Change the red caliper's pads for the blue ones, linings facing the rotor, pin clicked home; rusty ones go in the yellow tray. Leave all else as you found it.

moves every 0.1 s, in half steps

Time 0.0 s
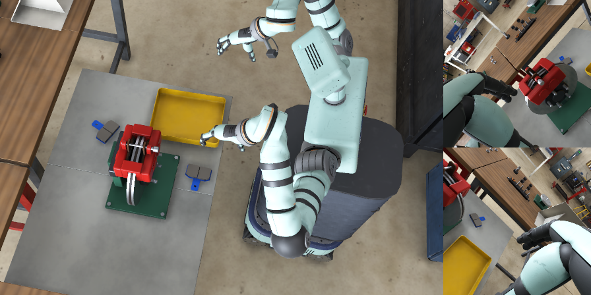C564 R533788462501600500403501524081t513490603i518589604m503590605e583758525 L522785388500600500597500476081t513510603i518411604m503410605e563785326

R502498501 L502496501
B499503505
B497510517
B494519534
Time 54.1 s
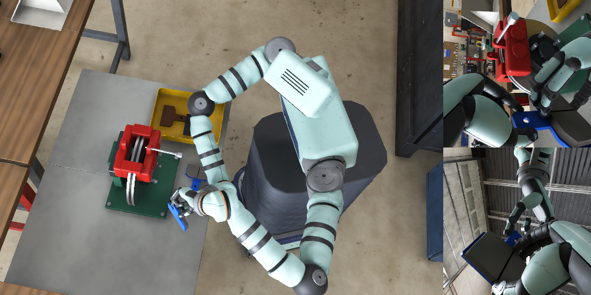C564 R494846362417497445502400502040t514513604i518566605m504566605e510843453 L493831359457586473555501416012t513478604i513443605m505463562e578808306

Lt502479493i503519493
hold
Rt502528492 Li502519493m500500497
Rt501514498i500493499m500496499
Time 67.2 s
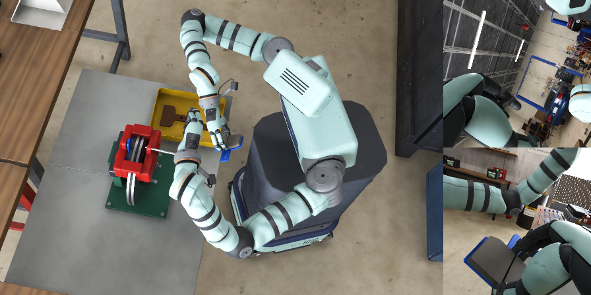C564 R528828414552577463473474407040t513512605i517564605m504565606e504824521 L502779402481556581473576441026t512487605i512434605m505463562e537831335

R497396524468492462500 L555524494512510492500
R491406526466490462500 L537516497507506496500
R482420524466490462500 L521508502503504497500
R477434520466490462500
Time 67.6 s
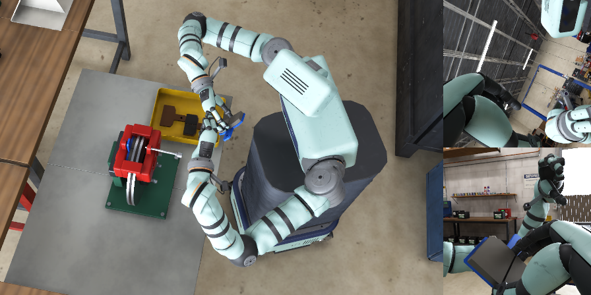C564 R527806419573549452470460414040t513512605i517564605m504565606e505832523 L510783401487551585474581447026t512487605i512434605m505463562e540840333

R472452517464488463500e504604457
R467470514462488465500e508624437
R463486509465490469500e517622426
R466496504469490472500e526608421
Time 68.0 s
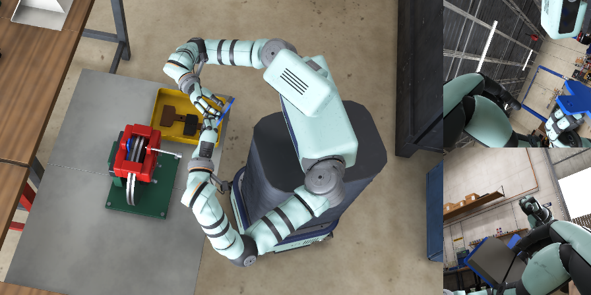C564 R520798422585515450465446423040t513512605i517564605m504565606e507855511 L510783401487551585474581447026t512487605i512434605m505463562e540840333

R475500501475492478500e526578434
R485502500483496486500e522550454
R494500500491498492500
hold
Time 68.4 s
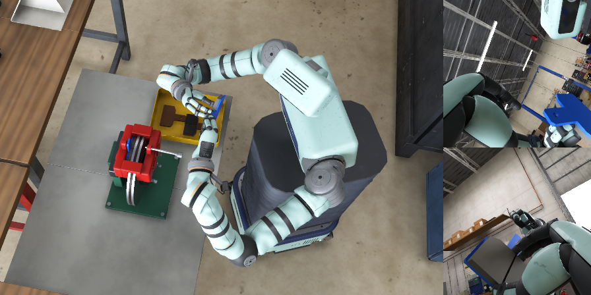C564 R516799422588499453461441429040t513512605i517564605m504564606e512867501 L510783401487551585474581447026t512487605i512434605m505463562e540840333

hold
hold
hold
L510506512501500502500
L516516524501500504500
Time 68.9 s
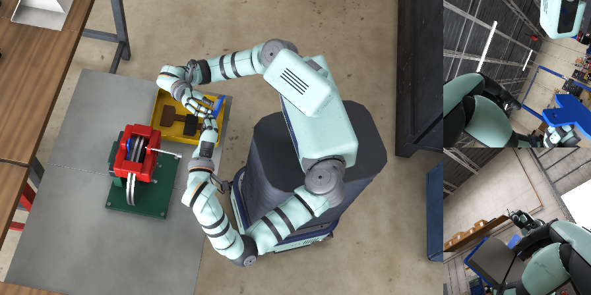C564 R516799422588498453461441429040t513512605i517564605m504564606e512867501 L511784402487551585473581447026t512487605i512434605m505463562e540841333

L517518528501500504500
L517516528501500504500
L516516524
L512512519t500497500i500503500
